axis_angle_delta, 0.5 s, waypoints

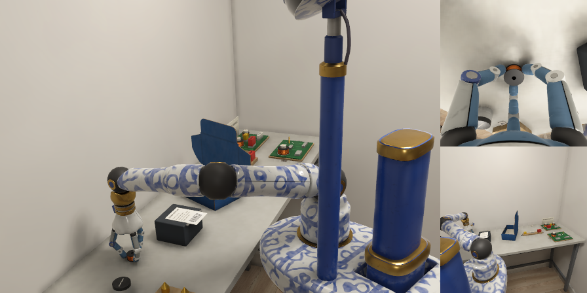R 464 414 870, 2 -1 -100, -64 -77 0, 35, tips 0 -24 147, 22 13 147, -23 13 147. Base. Camera -657 991 1691, 71 -60 -37, -67 -74 -6

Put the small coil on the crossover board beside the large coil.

position: 0.0 0.0 0.0; rotation: 0.29 -0.78 -0.55 0.3; gripper: 1.5; thumb: 0.0 1.9 -0.8; index: -2.3 -1.3 -1.2; middle: 2.3 -1.3 -1.2
base: 0.0 0.0 0.0
